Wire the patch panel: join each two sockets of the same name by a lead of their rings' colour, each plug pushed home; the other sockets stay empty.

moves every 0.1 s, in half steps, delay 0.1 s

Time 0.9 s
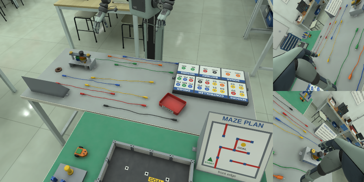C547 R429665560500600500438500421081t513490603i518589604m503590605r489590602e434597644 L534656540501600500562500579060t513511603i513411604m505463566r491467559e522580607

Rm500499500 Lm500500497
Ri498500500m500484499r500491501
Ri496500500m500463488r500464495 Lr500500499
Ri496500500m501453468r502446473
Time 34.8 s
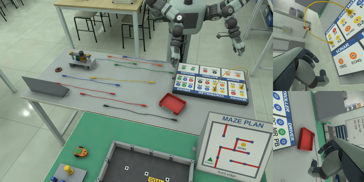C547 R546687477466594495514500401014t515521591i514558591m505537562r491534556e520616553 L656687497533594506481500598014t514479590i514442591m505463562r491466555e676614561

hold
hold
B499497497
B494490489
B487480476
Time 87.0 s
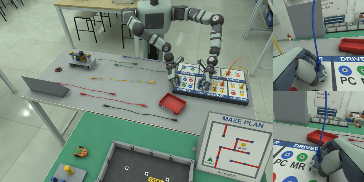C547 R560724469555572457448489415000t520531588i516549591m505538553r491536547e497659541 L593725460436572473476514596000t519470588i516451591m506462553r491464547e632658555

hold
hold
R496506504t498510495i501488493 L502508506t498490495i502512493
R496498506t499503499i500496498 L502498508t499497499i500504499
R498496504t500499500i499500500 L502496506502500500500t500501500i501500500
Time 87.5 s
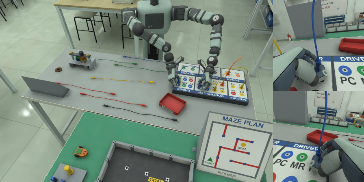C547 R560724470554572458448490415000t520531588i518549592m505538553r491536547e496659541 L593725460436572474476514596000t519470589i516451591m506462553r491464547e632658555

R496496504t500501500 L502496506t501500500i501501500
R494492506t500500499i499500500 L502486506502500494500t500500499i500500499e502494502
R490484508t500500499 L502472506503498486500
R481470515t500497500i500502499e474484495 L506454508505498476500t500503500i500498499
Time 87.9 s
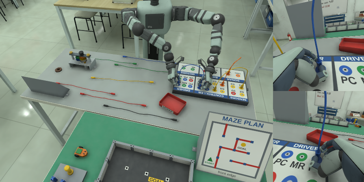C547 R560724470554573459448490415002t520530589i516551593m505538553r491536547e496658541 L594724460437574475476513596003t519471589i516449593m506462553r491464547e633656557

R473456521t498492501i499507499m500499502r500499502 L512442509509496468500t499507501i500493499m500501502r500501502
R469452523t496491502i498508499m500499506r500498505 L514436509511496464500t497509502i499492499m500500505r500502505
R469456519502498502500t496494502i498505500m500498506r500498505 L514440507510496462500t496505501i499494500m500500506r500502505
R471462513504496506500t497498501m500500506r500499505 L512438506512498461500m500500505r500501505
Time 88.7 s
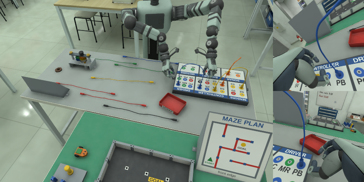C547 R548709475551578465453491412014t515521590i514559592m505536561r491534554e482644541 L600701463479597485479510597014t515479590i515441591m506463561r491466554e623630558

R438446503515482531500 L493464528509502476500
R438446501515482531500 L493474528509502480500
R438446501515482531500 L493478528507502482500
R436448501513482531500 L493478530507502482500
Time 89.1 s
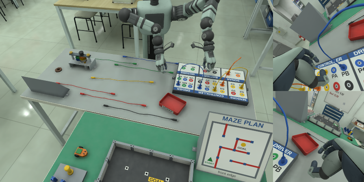C547 R535698476536591480466493406015t514520590i514559592m505537562r491534555e475633545 L599692468497600492482507598014t515479590i515441591m506463563r491466555e616621560

R436452503511482532500 L491476532507502482500
R432466503509482534500 L491482532507502482500
R428478501507480534500 L491490532505502484500e482486503
R424490499507480534500 L491496532505502484500e484490503
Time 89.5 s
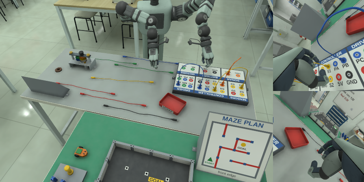C547 R519688477513599493482496402015t514520590i514559592m505537562r491534555e471623550 L598688475512599497485504599014t515479590i515441591m506463563r491466555e611615563

R422496501505482534500 L491498532505502484500e482488501
R420498501503482534500 L491498532505502484500
R420498503503480534500 L491498532505502484500
R422498503503480534500e476496507 L491498532505502484500
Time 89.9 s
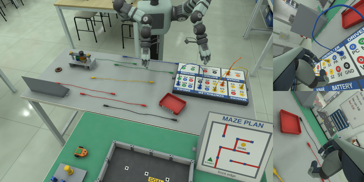C547 R505688477492600497495497400015t514520590i514559592m505537562r491534555e467621552 L597688481522598500486503599014t515479590i515441591m506463563r491466555e609612564

R426500503501480532500 L491498530505502484500
R436500501499484526500 L493498526504502488500
R454498502499490520500 L495498520504502492500
R476498503 L498498512
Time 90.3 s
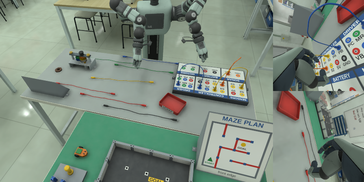C547 R487687477469595496510499401015t514520590i514559592m505537562r491534555e462619555 L596687487533594503488501599014t515479590i515441591m506463563r491466555e604609565

R494500502500498504500 L500500506500500498500
R500500502
hold
hold
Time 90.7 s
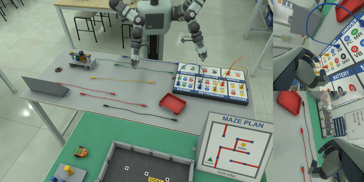C547 R486687477466594496512500401015t514520590i514559592m505537562r491534555e462618555 L596688488534594504488500599014t515479590i515441591m506463563r491466555e604609565

hold
hold
R502498504
hold
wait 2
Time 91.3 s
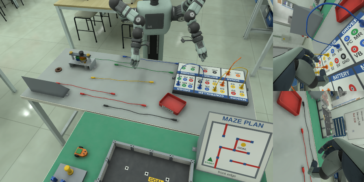C547 R486687477466594496512500401015t514520590i514559592m505537562r491534555e462618555 L596688488534594504488500599014t515479590i515441591m506463563r491466555e604609565

B500496497
B498486488
B496471476
B493457464
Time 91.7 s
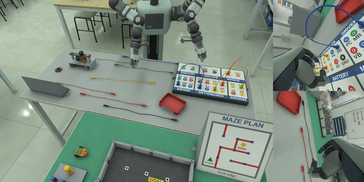C547 R483687478465594496511500401015t514520590i514559592m505537562r491534555e459618556 L594688487534594503490500599014t515479590i515441591m506463563r491466555e601609565

B491446456
B490441451
R498498504 B490441451
B491445454
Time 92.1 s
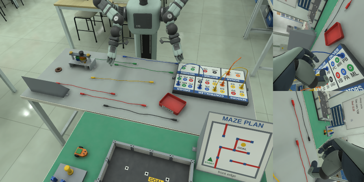C547 R437688491466594501497500400015t514520590i514559592m505537562r491534555e422618574 L547687486535594498504501600014t515479590i515441591m506463563r491466555e563609560

B492454461
B495467472
B497482484
hold
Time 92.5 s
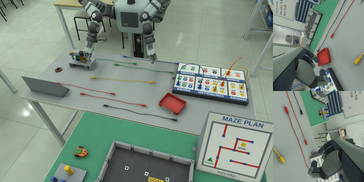C547 R407687505467594504487500401015t514520590i514559592m505537562r491534555e404618585 L517687488535594495513501599014t515479590i515441591m506463563r491466555e545609560

hold
hold
hold
hold
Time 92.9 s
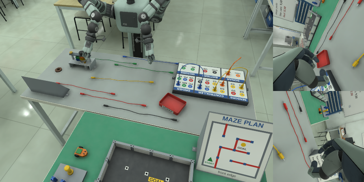C547 R408687505466594505486500401015t514520590i514559592m505537562r491534555e403618587 L517688487534594495514500599014t515479590i515441591m506463563r491466555e543609560

hold
hold
hold
hold
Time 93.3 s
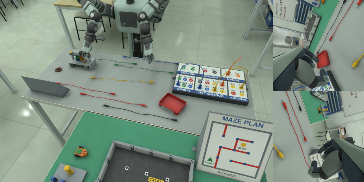C547 R406687506466594505486500401015t514520590i514559592m505537562r491534555e403618587 L515687488534594495514501599014t515479590i515441591m506463563r491466555e543609560

hold
R500514500500500508500 L498512496500500490500
R502530496503502518500 L500530492497500480500
R502554494503502528500 L500554490497500472500
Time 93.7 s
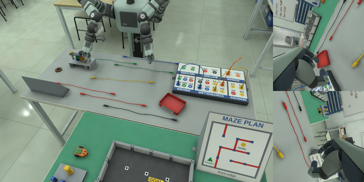C547 R406688505464593505486500401015t514520590i514559592m505537562r491534555e404619586 L516688488536593495514500599014t515479590i515441591m506463563r491466555e541609560

R502572496503504534500 L500570494497502468500
R502582500505504536500 L498580498495502464500
R502584502505504536500 L500584500495500464500
R502586502503502530500 L500586500495500470500
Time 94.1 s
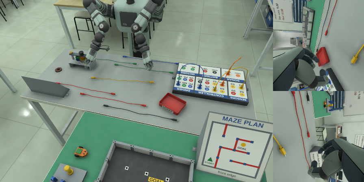C547 R406702504445583509484500401015t514520590i514559592m505537562r491534555e415626577 L516702486556583492515500599014t515479590i515441591m506463563r491466555e526616553

R504584502503500522500 L498584500497502478500
R502568502500500512500 L500568502498500488500
R500550502 L500548504
R498524504 L500522504
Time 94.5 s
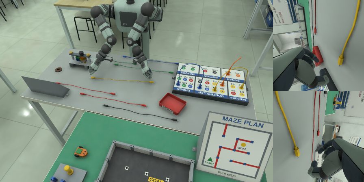C547 R406719504432572512483500402015t514520590i514559592m505537562r491534555e426639569 L516719485569572489515500599014t515479590i515441591m506463563r491466555e512629546

R500506504500500500500
L500498502
hold
hold
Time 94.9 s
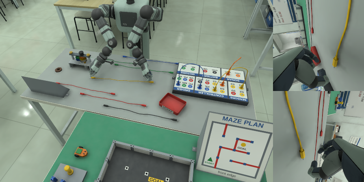C547 R406722504432572512483500402015t514520590i514559592m505537562r491534555e426641568 L517722485569572489515500599014t515479590i515441591m506463563r491466555e511632545

hold
R498500502
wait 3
R498516502 L500518502500502500500
R496536502 L500538502
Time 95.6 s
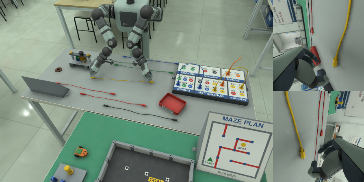C547 R406722504432572512483500402015t514520590i514559592m505537562r491534555e426642568 L516722485569572489515500599014t515479590i515441591m506463563r491466555e511632545

R496546502500498500500e498540488 L500548502
R498542502e496538490 L500544500
R498532502 L498532502
R500522502 L500522504
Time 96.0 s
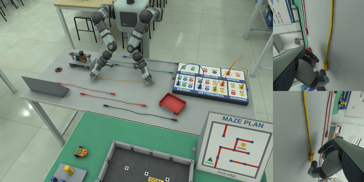C547 R405730504431572512483500401015t514520590i514559592m505537562r491534555e426648566 L517731485569572489516500599014t515479590i515441591m506463563r491466555e509638542

R500510504 L500510504
hold
Ri500499500 Lt500501501
R500502502
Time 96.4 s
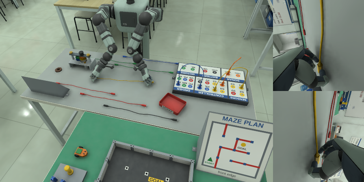C547 R405733504431572511483499401015t514520590i514559592m505537562r491534555e426650566 L516733485569572488516501599014t514479590i514441591m506463563r491466555e508641542

Li499501501
L502502502
Rt500501501i500498500 Lt501499501
Rt501505500i501495500 L504502502t501495500i501504500
Li501505500
Rt501504500i501495500 Li501505500
Ri501495500 L502502504502500500500i500505500
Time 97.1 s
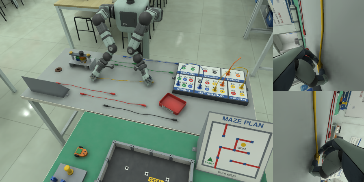C547 R405733504431572511483499401009t514524590i515555592m505537562r491534555e426650566 L517733485569572488516501599008t514475590i515446592m506463563r491466555e509641542

Ri500495500 Li500505500
Rt500502500i500495500 L500502504t500499500i500505500
Rt500503500i500495500 Lt500498500i501505500
Ri501495500 Lt500497500i500501500
Rt501502499i501497499 Lt501496498i501505497m500500499
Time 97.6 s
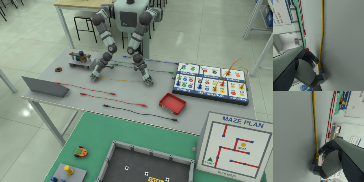C547 R405733504431572511483499401004t514526591i515550592m505537562r491534555e426650566 L517733485569572489516500599004t514474590i515450592m506463563r491466555e509640542

Rt502508496i502491495m500500498r500500498 Lt501489494i502511493m500500497r500500498
Rt502514492i503486491m500500497 Lt502485491i503516490
Rt502515491i503485490r500500497 L500500502i503515491m500500497r500500497
R502494504t502517491i503485490m500500497 L498492504t502485493i503515492m500500497e506500498
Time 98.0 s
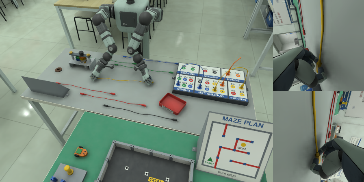C547 R405733504431572511483499401002t515528589i515548591m505537559r491534553e426650566 L517733485569572489516500599001t515471589i516452590m506463560r491466553e509640542

R506482502t502516492i503485491r500500498 L496482504r500500498
R508462502t501514494i503486492m500500497r500500498 L492462504t501487494i502513492m500500497r500500498
R514444503500502498500t501509496i502490495r500500498 L490444504500500504500t501492496i502509494r500500498
R518426507500508488500t500506497i501493496m500500497r500500498 L492426502505498514500t501495497i501507496m500500497r500500498
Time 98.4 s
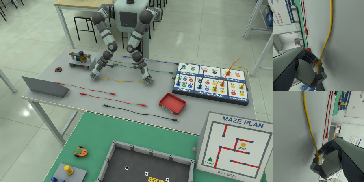C547 R407727504432572512483500401001t515529590i516548591m505537556r492534550e426645567 L515727485568573489516500599001t515471589i517452591m506463556r491466550e511635543

R524416509501512478500r500501498 L500416500509496526500r500499498
R526416511501514472500m500500498r500501498 L506416498511496534500m500500498r500499498
R527420513501516470500m500501498r500501498 L508420498513496535500m500499498r500499498
R525424513499516470500 L508424496513494535500
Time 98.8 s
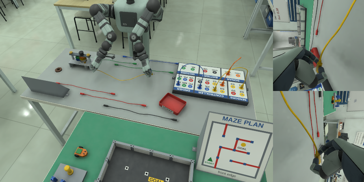C547 R412712505445582517475503403002t515528590i515548591m505537554r491535548e424635570 L515712485554584496514496599002t515472589i516452591m506463554r491465548e522623547

R522426511497516470500e491454526 L506426496511494536500
R523426513497518470500e497454528 L506424496509492536500
R525426513497518470500e501456528 L508424498511492536500t500493498i501506497r500499499
R525426513497518470500e495462526 L510424498511492536500
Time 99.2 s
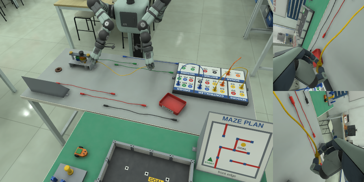C547 R418697507467592520465507407002t515528590i515548591m505538553r491535547e421624577 L516697484531595506511490599002t515472589i515452591m506462553r491465547e539615554

R523426513495518472500 L508426498509492536500
R521426513495518472500 L508426498509492536500
R523428513493518470500 L508426498509490534500
R523428513493518470500e497470528 L508426498509490534500
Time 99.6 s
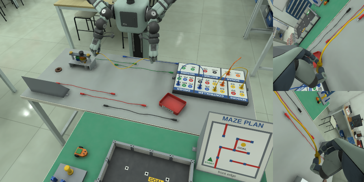C547 R424682509489598519455512412002t515528590i515548591m505538553r491535547e419617583 L518682483504599515508485598002t515472590i515452591m506462553r491464546e550613559

R523426513491520472500 L506426498509490536500
R525428515491520472500 L508430498509490536500
R531434517491520470500 L510434496509488534500
R543454522489520470500e491480526 L512452494507490526500
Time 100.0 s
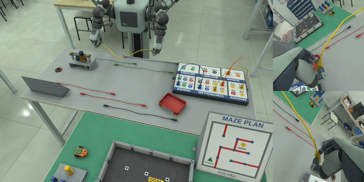C547 R432665512515598511445517418002t515528590i515548591m505538553r491535547e417609590 L519665482475594522505479598002t515472590i515452591m506462553r491464546e557613562

R555474528489522472500e487484525 L516472491505492520500
R567490531487522473500 L518490489505494516500
R573496531487522473500 L519498487503496514500
R575502533487522473500 L519500487502496512500
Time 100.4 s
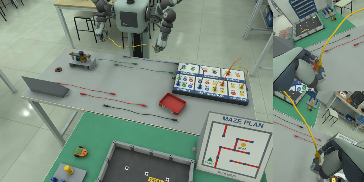C547 R444661516532595499437521425002t515528590i515548591m505538553r491535547e415607594 L522662480463590524503476597002t515472590i515452591m506462553r491464546e559615561

R571502533485522475500 L520498489502496510500
R559500528487518479500 L516498491502496508500
R543500520491514484500 L510498496500498508500
R520500511496508490500 L504500500
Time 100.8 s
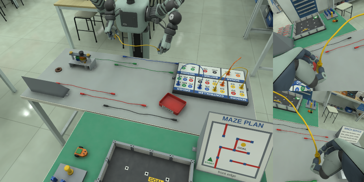C547 R460662521547587484430525433002t515528590i515548591m505538553r491535547e412607595 L525662477456586524503474597002t515472590i515452591m506462553r491464546e561618559

R506500506
L498498502
hold
hold
